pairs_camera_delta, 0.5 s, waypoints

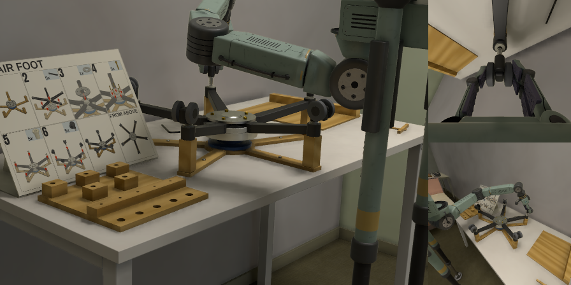R -8 -238 2101, -13 69 71, -98 3 -21, 48. Base. Camera 513, 3 -96 -26

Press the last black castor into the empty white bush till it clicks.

position x=+0 y=+9 z=+2 grip=-9 | base forward=+0 left=+0 turn_left=+0.0
